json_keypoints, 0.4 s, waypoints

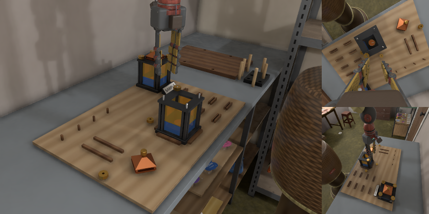R 507 241 215, -1 0 -100, 28 96 -1, 38. Camera -21 871 546, 56 -66 -50, -74 -67 5
{"arm": {"points": [507.8, 242.0, 335.5, 498.9, 213.7, 215.6, 515.1, 269.1, 215.3]}}

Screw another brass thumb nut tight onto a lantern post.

{"arm": {"points": [534.8, 273.0, 187.1, 532.3, 244.2, 67.2, 536.7, 301.9, 67.1]}}
